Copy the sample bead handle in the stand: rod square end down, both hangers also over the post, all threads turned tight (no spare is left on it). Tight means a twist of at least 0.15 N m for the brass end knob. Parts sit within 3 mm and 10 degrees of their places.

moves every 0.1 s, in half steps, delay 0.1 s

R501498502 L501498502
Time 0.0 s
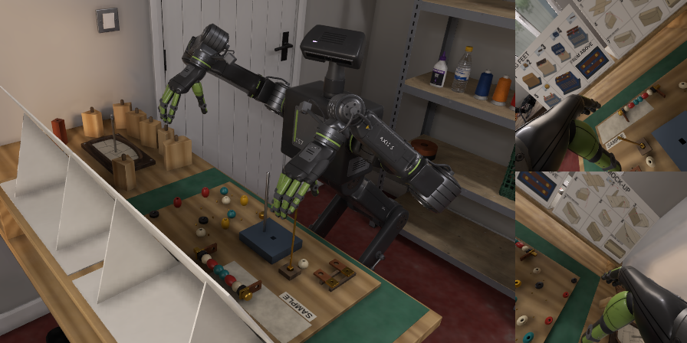C530 R457637559500600500422500437096t515488623i521606624m504606625r487607622l472604602e457620644 L528647469500600501578500563096t515512623i521394624m504394625r487393622l472396602e608643482

R501494502 L501494502
R500484504e500486500 L500482504e500486500
R500468504e499470503 L500468504e500468500
R500454504e500458500 L500454504e500458500
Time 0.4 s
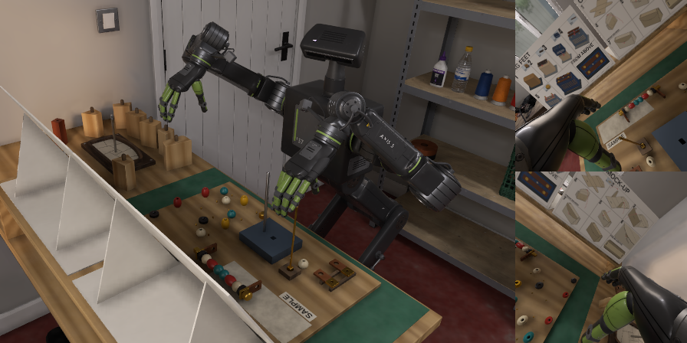C530 R457635559500600500422500437096t515488623i521606624m504606625r487607622l472604602e457619643 L528645469500600501578499563096t515512623i521394624m504394625r487393622l472396602e608642482

R499446503e501454497 L501446502e496454500
R501448502e501454497 L501446502e496454500
R501452502e502454499 L499450503e497456499
R502456503e500458500 L500454504e498458501
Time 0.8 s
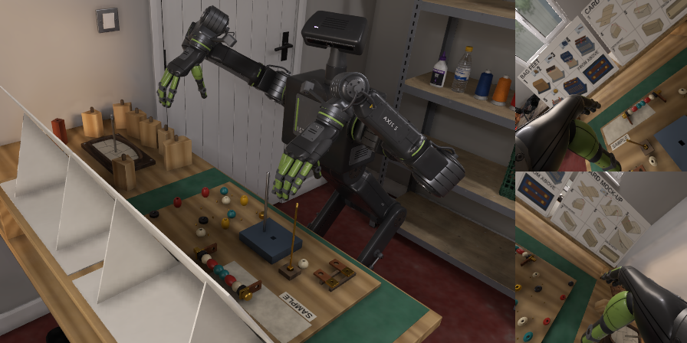C530 R457624559500600500422500437096t515488623i521606624m504606625r487607622l472604602e457609643 L528634469500600501578499563096t515512623i521394624m504394625r487393622l472396602e608632482

R502458503e500460500 L500456504e500458500
R500460504e500462500 L502460503e500460500
R500462504e500462500 L501460502e500462500
R499462503e498464501 L499462503e500464500
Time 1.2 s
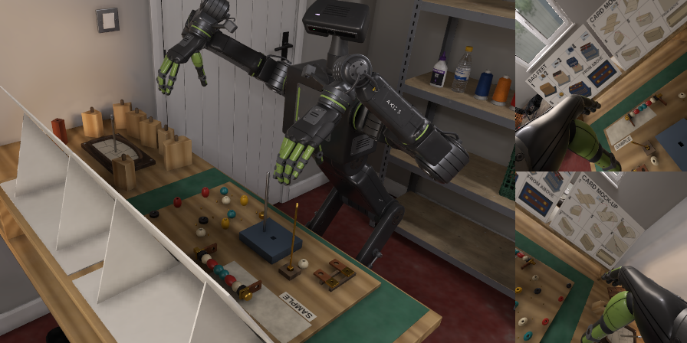C530 R457615560500600500422500437096t515488623i521606624m504606625r487607622l472604602e457600643 L528625469500600501578499563096t515512623i521394624m504394625r487393622l472396602e608623482

R501460502e499462498 L500460504e499462498
R501460502e497462499 L500460504e500462500
R502470503e497464502 L501468502e504464500
R500484504 L501484502
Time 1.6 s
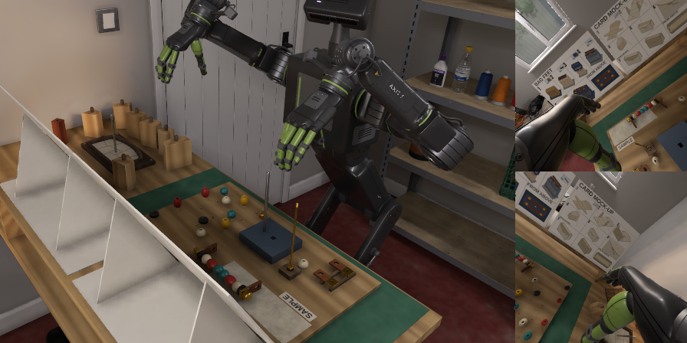C530 R457608559500600500422500437096t515488623i521606624m504606625r487607622l472604602e457592643 L527617469500600501578499563096t515512623i521394624m504394625r487393622l472396602e608615482

hold
hold
R502496503
hold
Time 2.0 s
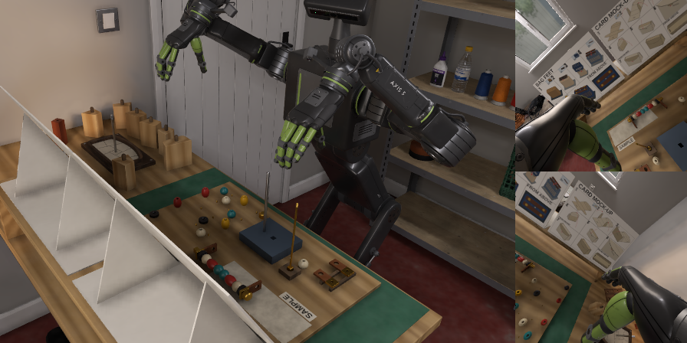C530 R457607559500600500422500437096t515488623i521606624m504606625r487607622l472604602e457589644 L527617469500600501578499563096t515512623i521394624m504394625r487393622l472396602e608612482

hold
B498496508
B494488524
B491480542
L500492513 B488473554
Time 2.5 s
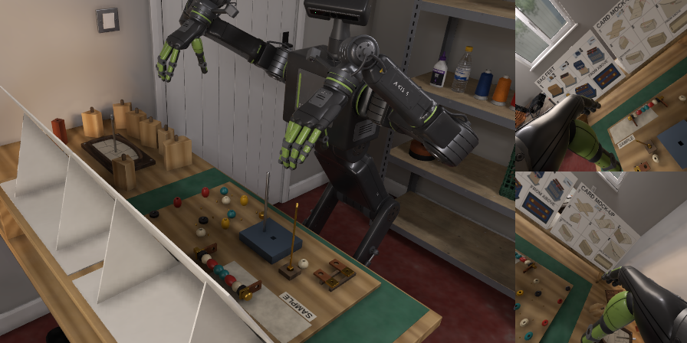C530 R459607557500600501424500435096t515488623i521606624m504606625r487607622l472604602e455589643 L531617468500600502576499565096t515512623i521394624m504394625r487393622l472396602e612612485

B487471558
B488472555
B490479543
B494487526
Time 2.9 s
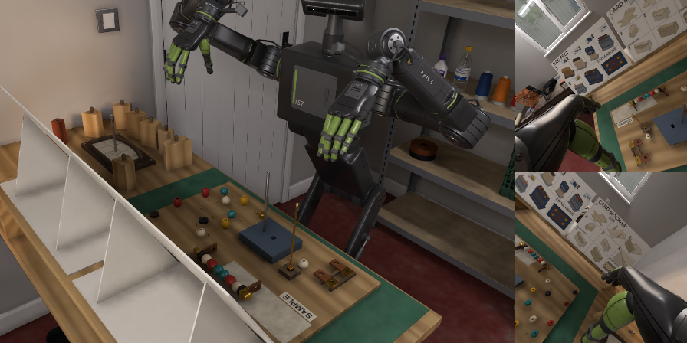C530 R464606555500600500436500423096t515488623i521606624m504606625r487607622l472604602e447589636 L551616479499600501564500576096t515512623i521394624m504394625r487393622l472396602e627612506

hold
hold
hold
hold
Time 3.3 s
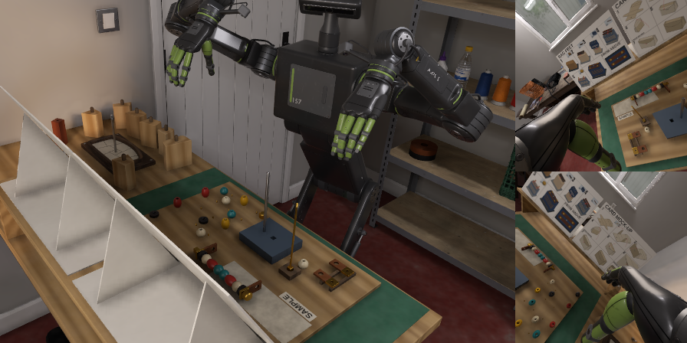C530 R466607552500600500440500420096t515488623i521606624m504606625r487607622l472604602e445589633 L555616480500600501561499579096t515512623i521394624m504394625r487393622l472396602e631612512

hold
hold
hold
hold
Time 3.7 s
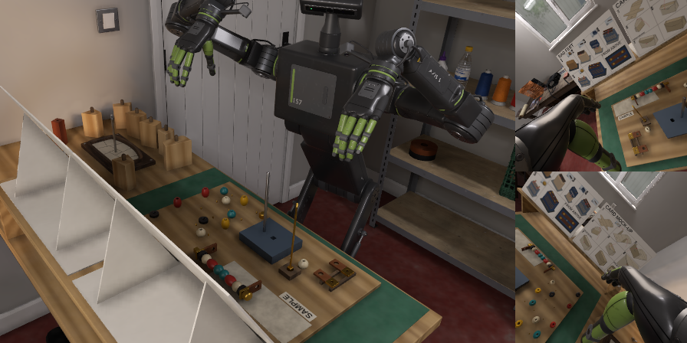C530 R466607552500600500439500420096t515488623i521606624m504606625r487607622l472604602e445589633 L556616480499600501561500579096t515512623i521394624m504394625r487393622l472396602e631612512

hold
hold
hold
Li498500500m500512501r500507501l500501500
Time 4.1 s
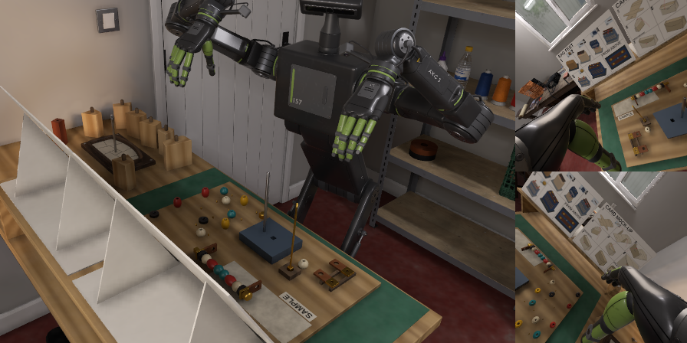C530 R466607552500600500439500420096t515488623i521606624m504606625r487607622l472604602e445589633 L556616480500600501561499579096t515512623i521394624m504394625r487393622l472396602e631612512

Li496500500m500543488r500533498l502518507
Li495500500m501558464r501561474l505549500
Lm502542455r502553453l507561474
Li498500500m502517467r499527453l504541454
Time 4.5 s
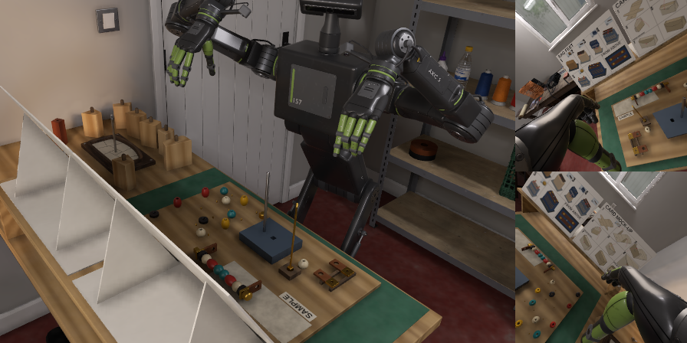C530 R466607552500600500439500420096t515488623i521606624m504606625r487607622l472604602e446589633 L556616480499600501561499579080t515512623i517394624m505439611r490433616l474420609e631612512

Lm501504487r501506475l501514463
Lm500502493r501501493l500500481
Lm500500496r501500498
R496498509 L499500502501500502500t500490501i500510501m500500497r501500496
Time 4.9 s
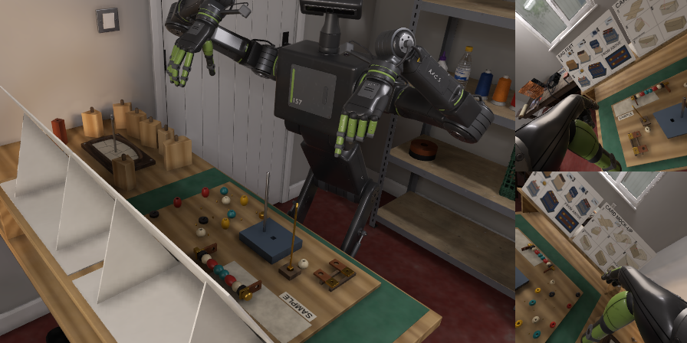C530 R466607552500600500439500420096t515488623i521606624m504606625r487607622l472604602e446589633 L556616480499600501561499579071t515512623i515395624m506457577r490460571l478462563e631612512

R487498518 L498506501504500505500t500488502i500511502r500500496
R475498534 L496516499510500512500t500487500i500513499
R460498555 L493526496514500519500t500490496i500513491
R445498570 L490538493517500524500t500489489i500513485
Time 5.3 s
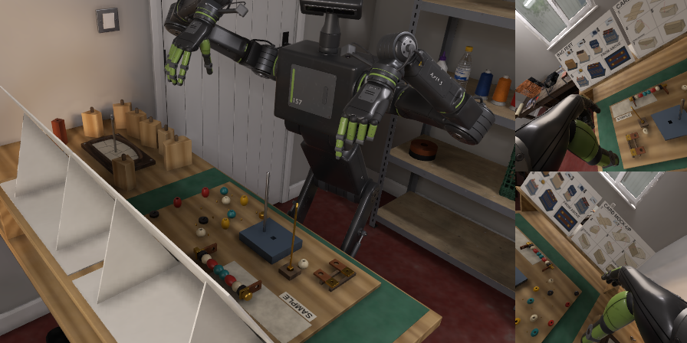C530 R463607555500600500439500420096t515488623i521606624m504606625r487607622l472604602e444590637 L555618480495600505561499579053t515500625i515407625m506457575r490460567l478461560e632614512

R437498578 L490544493520502527500t501488483i501511485
R436500583 L490546493522502527500t501490486i501510491
R436500583 L490546493520500527500t501488492i501510497
R436498583 L488546493521500529500t501490498i501506500
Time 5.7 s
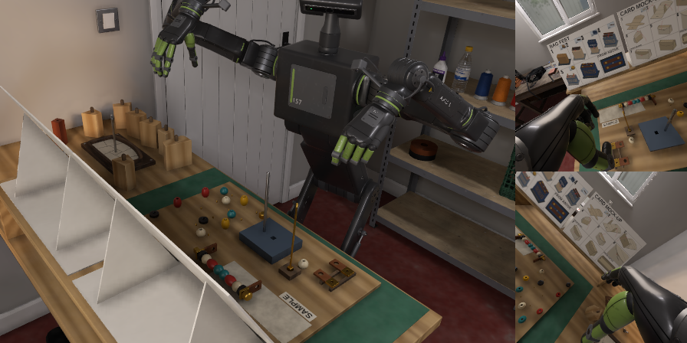C530 R451607571500600500439500420096t515488623i521606624m504606625r487607622l472604602e440597653 L552628478477595519562499579029t517485609i516425608m506457575r490460566l478461560e638620514

R434498581 L488548493523500529500t501490500i501505500
R437500578 L489548491523500529500t500496500i500502499
R442500575 L487548491521500529500t499497498i501509496m500500498r500499498l501500498
R452498564e508518550 L487548491521500529500t500501500i500503500m500500499r500500499l501500500
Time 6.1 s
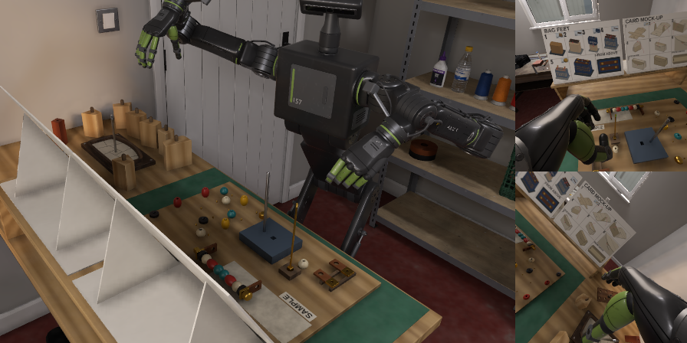C530 R437607588500600500440500420096t515488623i521606624m504606625r487607622l472604602e439604668 L549638477458584534562499579014t517473607i517432608m506457574r490460566l478461560e644626517

R465498545 L488548493523502529500t500499500m500500501
R481498526 L487548491523502529500t501495499i501504500m500499500l500499500
R493498512 L487548491521500529500t500499500i500499500m500500501r500500501l500499500
L487548491521500529500l500500501
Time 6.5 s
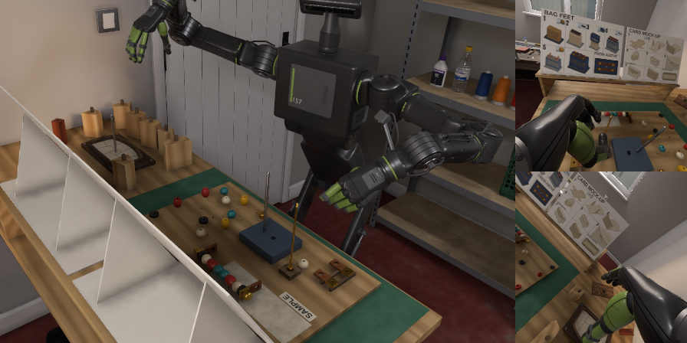C530 R429607598500600500440500420096t515488623i521606624m504606625r487607622l472604602e441607676 L545648475442567547562499578010t517471606i518436607m506457574r490460566l479461559e646631519

L488548493523500529500i499497501l500501500
L486548494523500529500
R501498502 L484548494521500529500
L482548495520500527500
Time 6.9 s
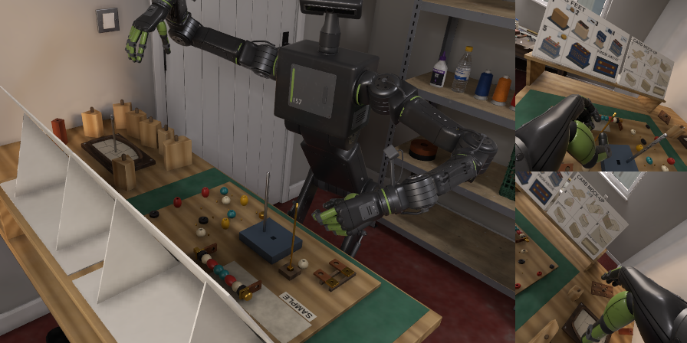C530 R428607598500600500440500420096t515488623i521606624m504606625r487607622l472604602e441608676 L542657473431547555562499578011t517472606i518435607m506457574r490460566l479461560e644639519

L482548495522500527500
L484546496522500527500e461574503
L484546496520500527500e460578512
L485538500517500524500e460568512
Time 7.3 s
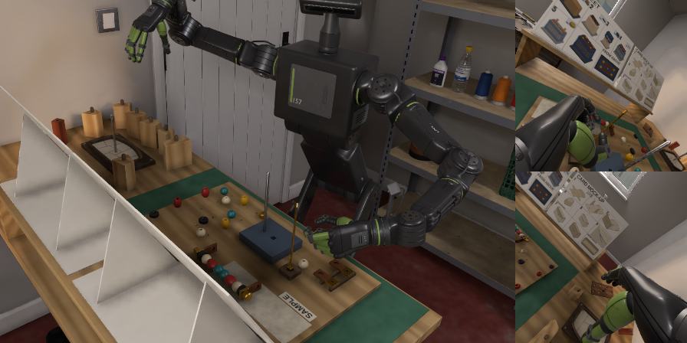C530 R428607598500600500440500420096t515488623i521606624m504606625r487607622l472604602e441608676 L538668472423520561562500578011t517472606i517435608m506457574r490460566l478461559e637652519

L488524501511500518500e467546509
L492514502507500509500e479528506
L497504503503500503500
hold
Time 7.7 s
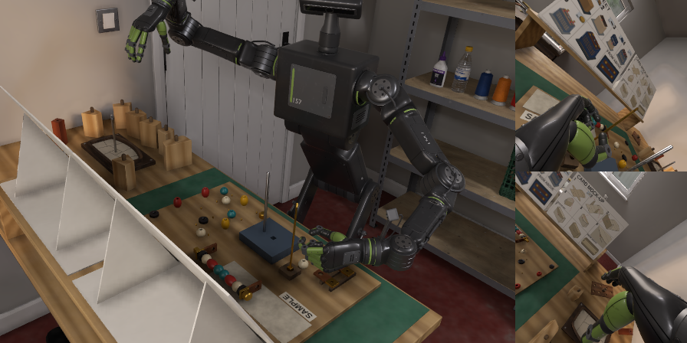C530 R428607598500600500440500420096t515488623i521606624m504606625r487607622l472604602e441607676 L535674472422504562562500578011t517472606i517435608m506457574r490460566l478461559e631663521

hold
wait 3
R503496503 L501496504
hold
L502496501
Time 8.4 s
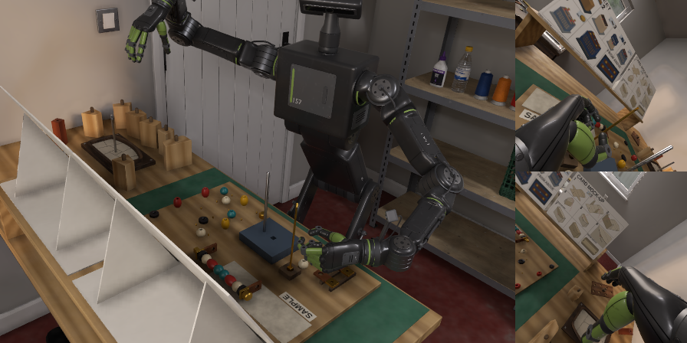C530 R428607598500600500440500420096t515488623i521606624m504606625r487607622l472604602e441608676 L535674472422504562562500578011t517472606i517435608m506457574r490460566l478461559e631663521

hold
hold
L493500506
L488502510
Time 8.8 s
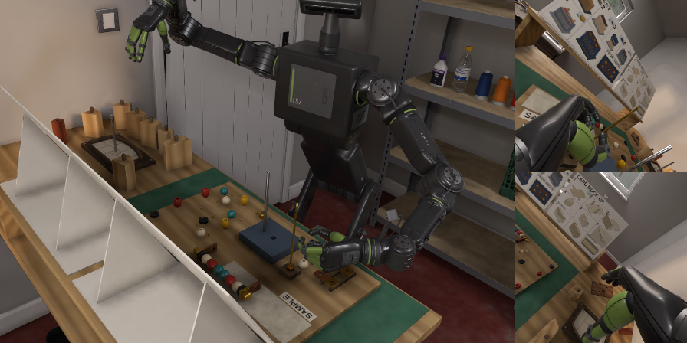C530 R429606598500600500440500420096t515488623i521606624m504606625r487607622l472604602e441607676 L535674472422504562562500578011t517472606i517435608m506457574r490460566l478461559e631663521

L484506515e487522506
L480508516e484526509
L479508514e486522508
L484504511500500500500e489514505
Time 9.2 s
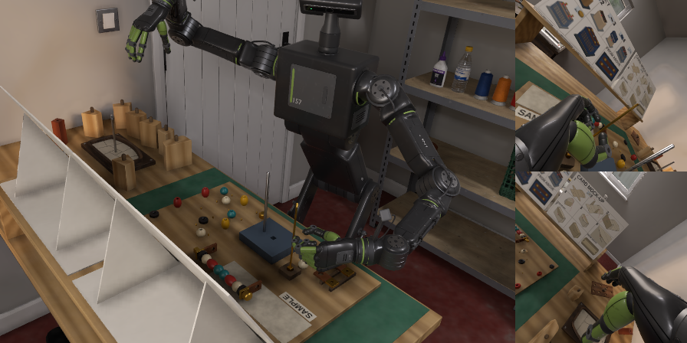C530 R429606598500600500440500420096t515488623i521606624m504606625r487607622l472604602e441607676 L531675474422504562562500578011t517472606i517435608m506457574r490460566l478461559e629667523

hold
hold
hold
Lt501495500i501505500
L501498502
